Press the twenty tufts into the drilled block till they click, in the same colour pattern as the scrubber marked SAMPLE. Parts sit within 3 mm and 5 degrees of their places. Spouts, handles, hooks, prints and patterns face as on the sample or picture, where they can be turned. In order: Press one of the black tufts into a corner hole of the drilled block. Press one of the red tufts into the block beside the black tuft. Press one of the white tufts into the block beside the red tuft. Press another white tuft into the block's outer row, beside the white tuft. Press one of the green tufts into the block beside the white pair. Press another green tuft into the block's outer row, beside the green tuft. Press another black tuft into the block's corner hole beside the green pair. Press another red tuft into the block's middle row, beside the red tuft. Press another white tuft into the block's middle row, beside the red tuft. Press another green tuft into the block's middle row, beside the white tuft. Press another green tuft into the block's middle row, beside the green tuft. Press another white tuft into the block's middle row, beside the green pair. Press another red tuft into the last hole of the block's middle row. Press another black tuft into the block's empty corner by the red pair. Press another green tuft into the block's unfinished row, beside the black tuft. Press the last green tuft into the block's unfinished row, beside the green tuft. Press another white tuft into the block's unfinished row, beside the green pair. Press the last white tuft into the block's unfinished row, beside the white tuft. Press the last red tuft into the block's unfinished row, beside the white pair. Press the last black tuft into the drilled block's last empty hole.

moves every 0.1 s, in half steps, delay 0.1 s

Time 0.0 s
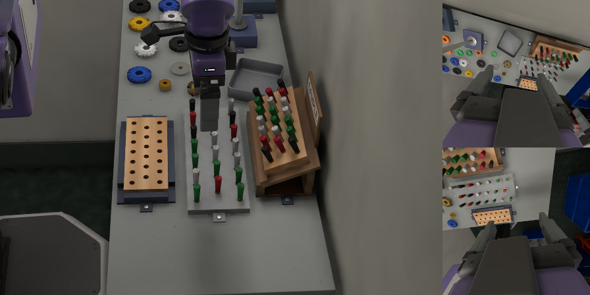C544 R501702485500600500512500401094e424623511 L531689574500600500512500401094e452650598

hold
B495500500
B483500500
B470500500
B466500501
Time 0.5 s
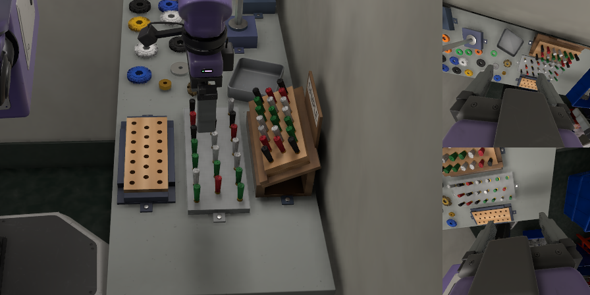C544 R496703484499600500512500401094e418623510 L527690574499600500512500401094e446650597

B474500501
hold
hold
hold
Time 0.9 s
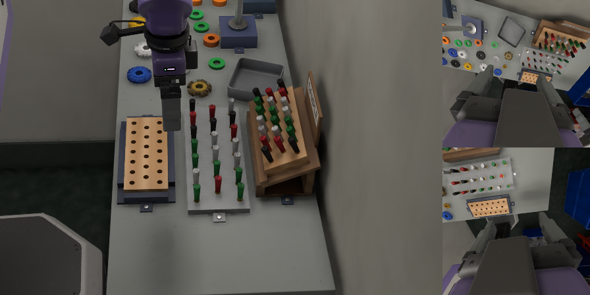C544 R487702484501600500512500401094e412623509 L517688573501600500513500401094e439650596

hold
hold
hold
hold
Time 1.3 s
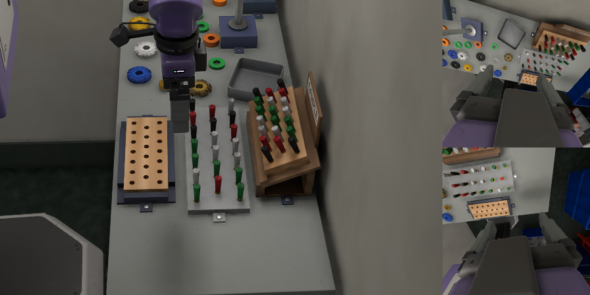C544 R488702484500600500512500401094e412623509 L518688573500600500513500401094e440650596

hold
hold
hold
hold
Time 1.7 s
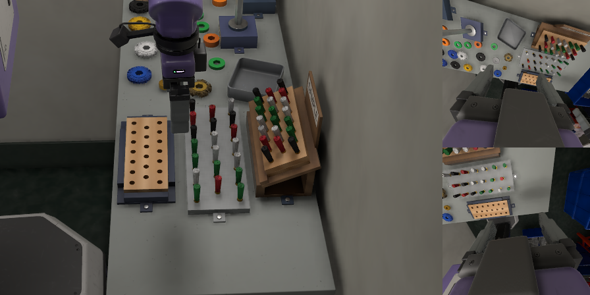C544 R489702484500600500512500401094e412623509 L519689573500600500513500401094e440650596

hold
R500528510500502500460e504498489 L498500511
R501558522500502500460e509494477 L497502523
R496586544500502500460e513494466 L495500540
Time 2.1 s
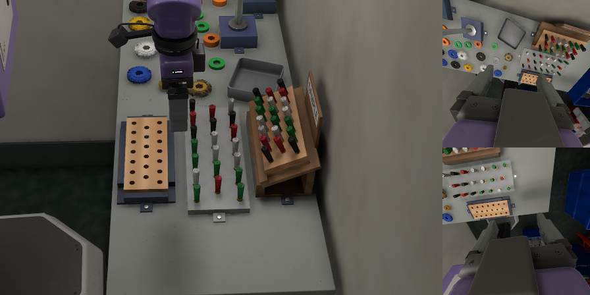C544 R489706485500600500511500401056e413623508 L519689574500600500513500401094e439649597

R491594564500502500471e516494465 L493498549
R484592582e517496467 L493498555
R483584594500504500500e520500481 L493498557
R481574603e522504489 L493500557
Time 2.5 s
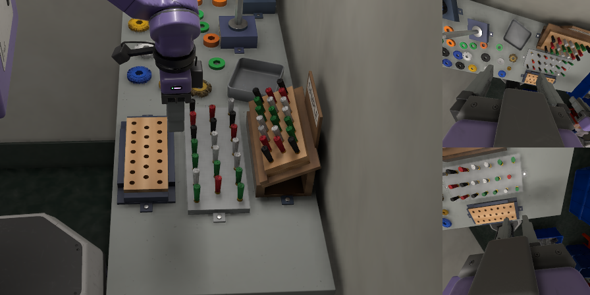C544 R487722497500600500510500401027e416622502 L517689583500600500513500401094e436644603

R480568607500504500500e525506494 L493500557
R477562612e530510497 L493500557
R476558615e532512507 L493500555
R476554617502502500500e535516510 L493500555
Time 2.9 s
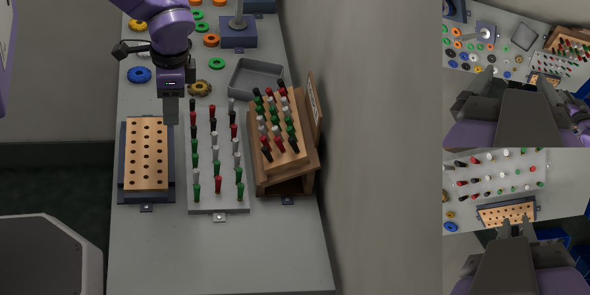C544 R483733516500600499508499400027e421624503 L516689593500600500513500401094e434641608

R476550615e540520511 L493500555
R478544606e539522509 L493498549
R481534591e535520510 L495500540
R487522559e524514507 L497500523
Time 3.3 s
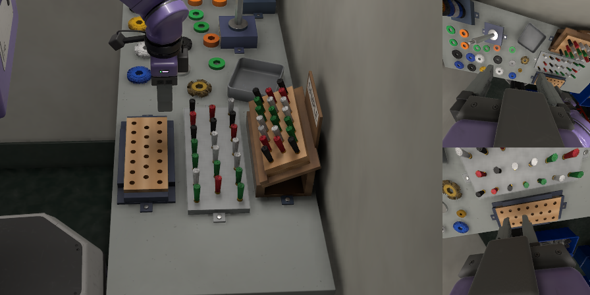C544 R479741535500600500508500400027e427628505 L515689601500600500513500401094e432640613

R494510528e513506503 L498500511
Re504502499
hold
hold
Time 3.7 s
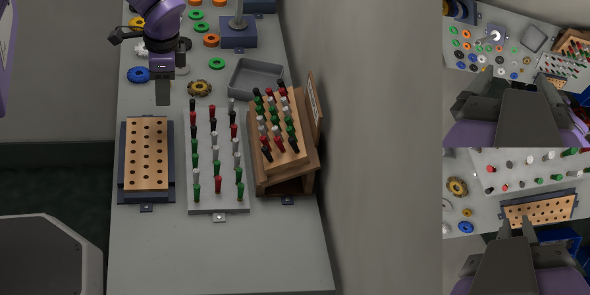C544 R478742538500600500508500400027e429628506 L515689603500600500513500401094e432639614

R517508519e518512508
R534520539e540528513
R553534557500502500500e559548525
R561544566e570560525
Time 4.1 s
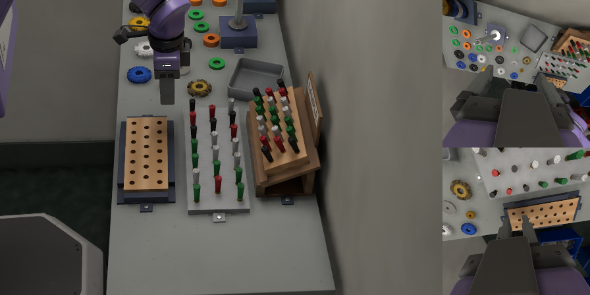C544 R483745543500600500507500400027e434632507 L515689603500600500513500401094e432639614

R559550566e570568525
R551556560e566570519
R534560537e551560517
R517560519e534546514
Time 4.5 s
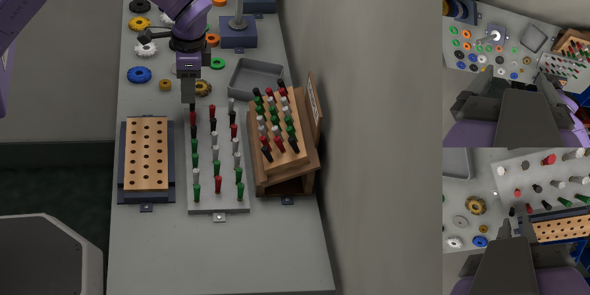C544 R492754554499600500506500400027e445644511 L515689603500600500513500401094e432639614

R505542505e519526510
R500522500
hold
hold
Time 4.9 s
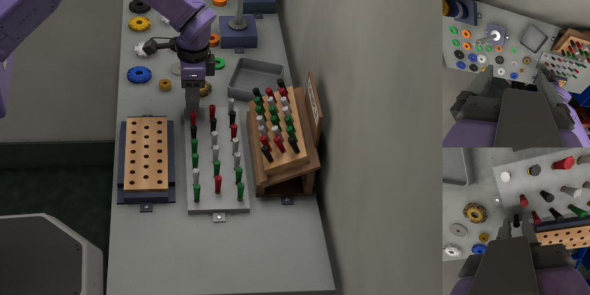C544 R493760554500600500507500400027e448647513 L515689603500600500513500401094e432639614

hold
R500500500500500500474
hold
hold
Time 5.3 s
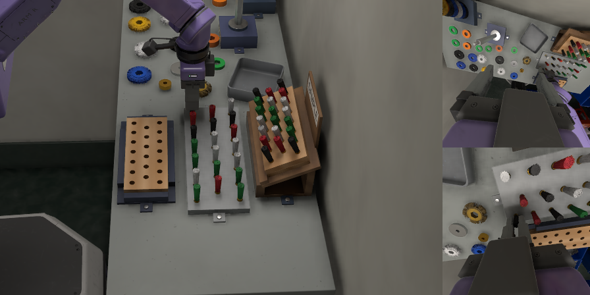C544 R493760554500600500507500400012e448647513 L515689603500600500513500401094e432639614

hold
R500498500
R500484500
R498470499
R481456488
R459454473
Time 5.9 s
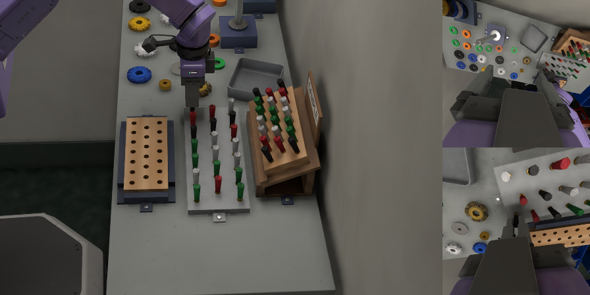C544 R492756554500600500507500400012e446645511 L515689603500600500513500401094e432639614

R437462461
R427472454
R427488454
R436498458
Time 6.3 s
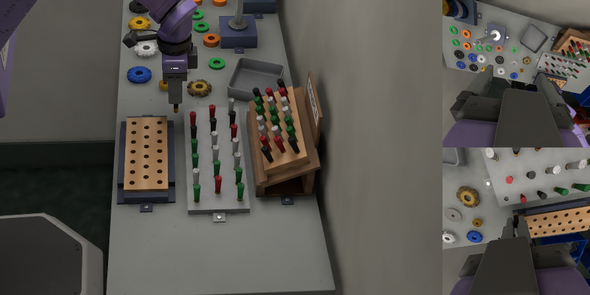C544 R481750547500600500506500400012e438635506 L515689603500600500513500401094e432639614

R459504473
hold
hold
R500500500
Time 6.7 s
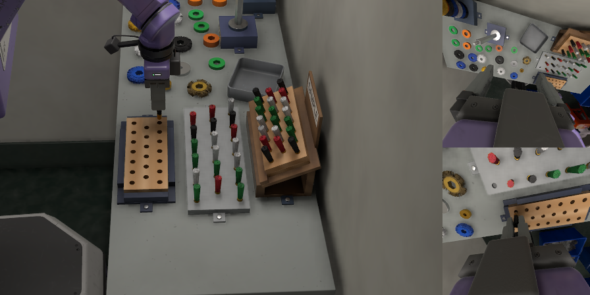C544 R476751543500600500507500400012e436633505 L515689603500600500513500401094e432639614

hold
R500502500
R500510500
R500522500
R500532500
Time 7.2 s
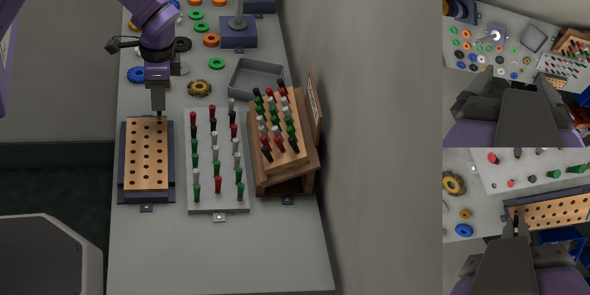C544 R476752543500600500507500400012e437633506 L515689603500600500513500401094e432639614

R500538500
R500528500
hold
hold
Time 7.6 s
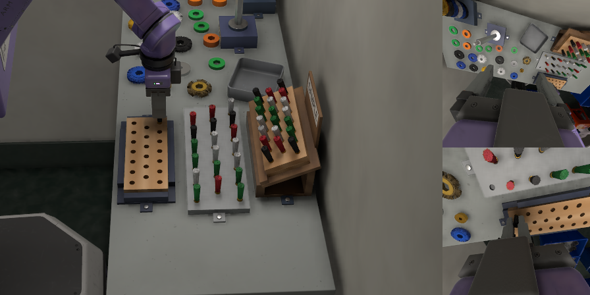C544 R476757543500600500507500400012e438635508 L515688603500600500513500401094e432639614

hold
hold
R500508498500500500510
R500508498500500500506
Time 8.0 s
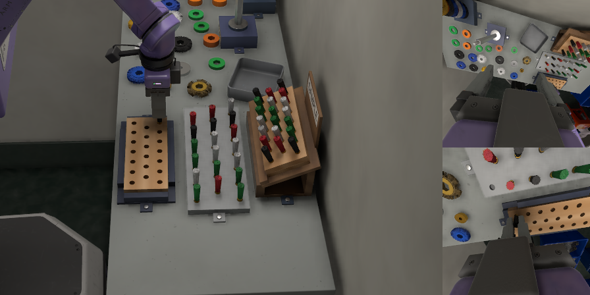C544 R476757543500600500507500400023e439636508 L515689603500600500513500401094e432639614

hold
hold
R498484500
R500460500
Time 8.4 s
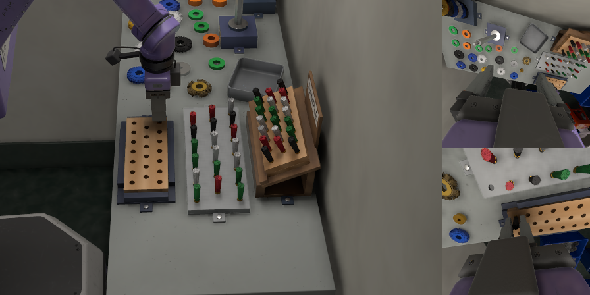C544 R476757543500600500507500400018e439636508 L515689603500600500513500401094e432639614

R501452494
R501468479
R500494475
R502516481
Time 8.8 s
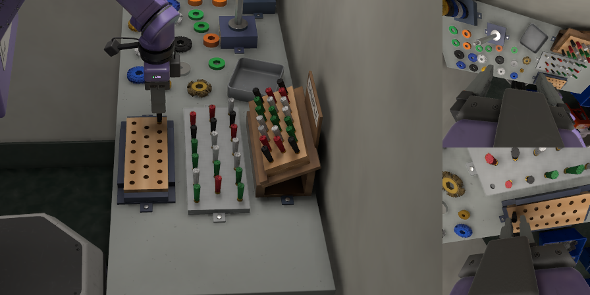C544 R476752541500600500507500400018e436632504 L515689603500600500513500401094e432639614

R502526491
R500532498
R500532500
hold
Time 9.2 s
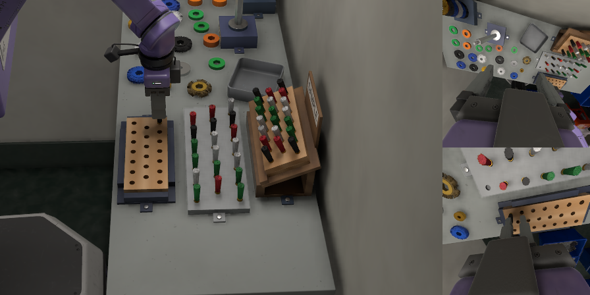C544 R476753540501600501507501400018e437633504 L514688603500600500513500401094e432639614

hold
hold
hold
hold
R500512500
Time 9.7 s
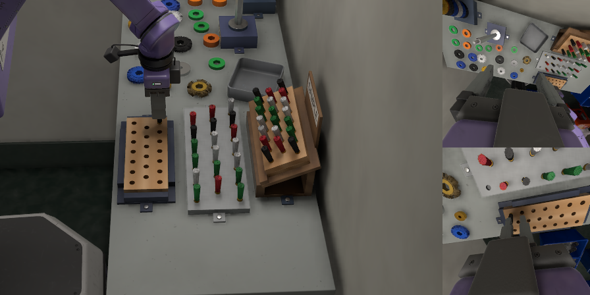C544 R476753540501600502507502400018e437633503 L514688603500600500513500401094e432639614

R502498500
R515488503e500500498
R533484509496500501509e510506498
R561498516e534526504
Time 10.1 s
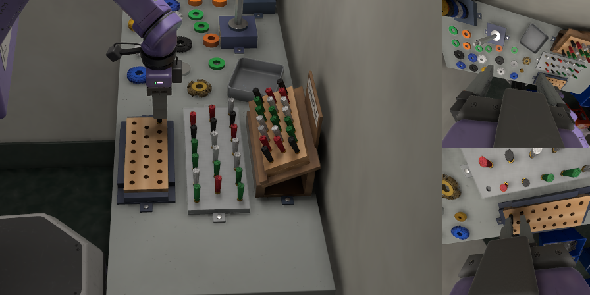C544 R478752540500600500507500400027e438633503 L515689603500600500513500401094e432640614

R583520519
R585544519
R569552514
R539540507
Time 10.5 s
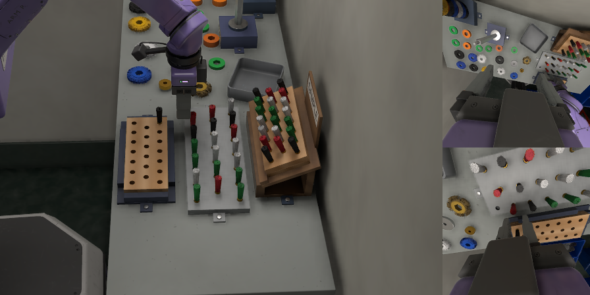C544 R491757543499600499507500400027e447642506 L515689603500600500513500401094e432639614

R515520503
hold
R498500500501500498500
hold
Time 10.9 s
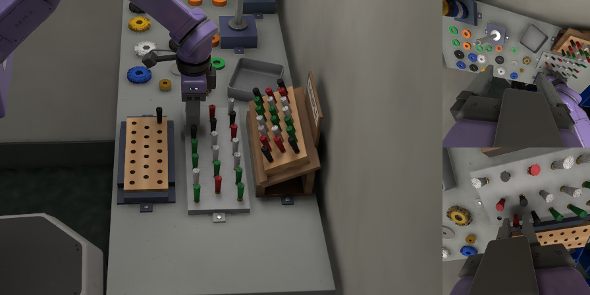C544 R493760544500600500506500400027e448645507 L515688603500600500513500401094e432639614

hold
R500500500500500500473
hold
hold
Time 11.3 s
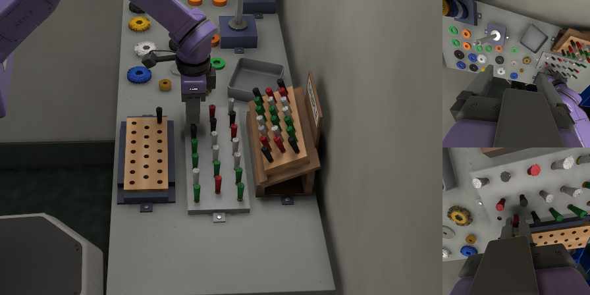C544 R493760544500600500507500400013e448644507 L515689603500600500513500401094e432639614

hold
R500498500
R500486500
R498470499
R479458491
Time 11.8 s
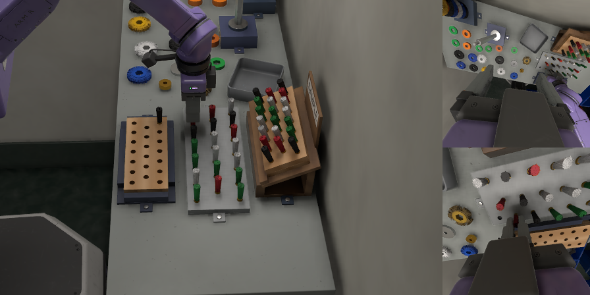C544 R493758544500600500507500400012e447643506 L515689603500600500513500401094e432639614

R459454481
R438460472
R427470468
R427488468
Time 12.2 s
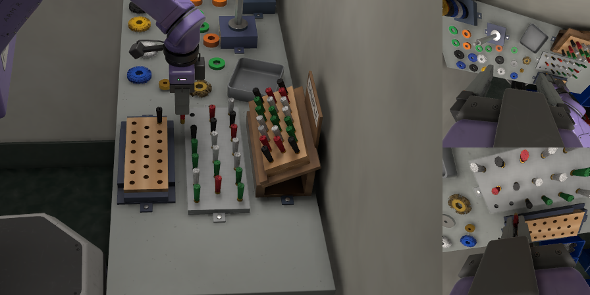C544 R485751540500600500507500400012e440635502 L515689603500600500513500401094e432639614

R435500470
R458506479
R479504491
hold
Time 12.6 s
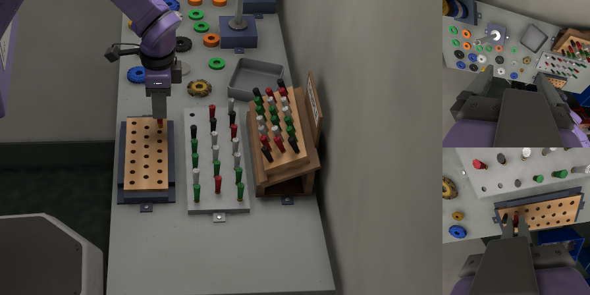C544 R476751536500600500507500400012e436631501 L515689603500600500513500401094e432639614

hold
R500500500
R500502500
R500510500
R502520500
R502532500
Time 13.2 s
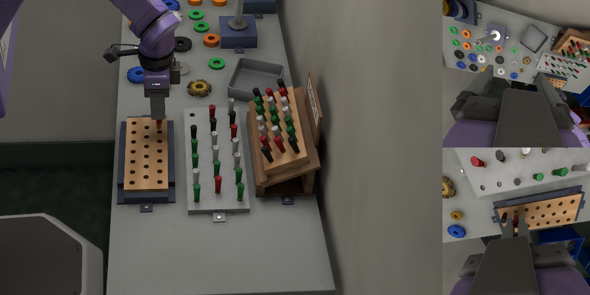C544 R476752536500600500507500400012e436632501 L515689603500600500513500401094e432639614

R502536500
R500528500
hold
hold
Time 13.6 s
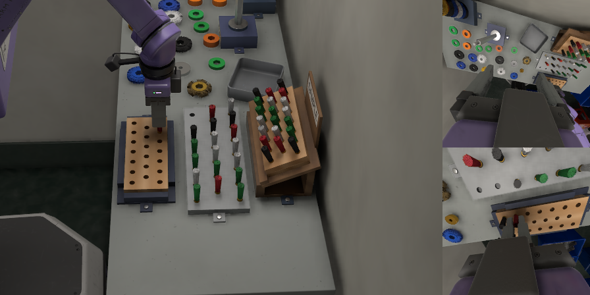C544 R476757536500600500506500400012e439634503 L515689603500600500513500401094e432639614

hold
hold
R498506500500500500510
R498506500500500500506
